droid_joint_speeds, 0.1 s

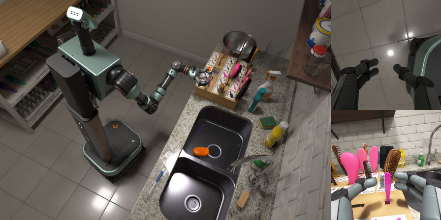R joints 17 9 103 -75 -81 154, 533 -509 1070, 22 -98 -1, -97 -22 -7, 32, tips 0 -26 130, 12 24 131, -12 24 131. L joints -13 8 33 0 -16 90, 132 352 386, 7 13 -99, -2 -99 -13, 32, tips 0 25 145, 12 -24 147, -12 -23 146. Torso joints 687. Base. Camera -427 -884 2193, 44 33 -84, 64 -77 4

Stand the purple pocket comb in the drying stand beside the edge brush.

[-0.03, -0.29, 0.08, -0.28, 0.05, -0.07, 0.74, 0.000, 0.000, 0.000, 0.000, 0.000, 0.000, 0.000, 0.000, 0.000, 0.01, 0.00, -0.02, 0.02, 0.01, -0.02, 0.74, 0.000, 0.000, 0.000, 0.000, 0.000, 0.000, 0.000, 0.000, 0.000, 0.000, 0.000, 0.000, 0.00]
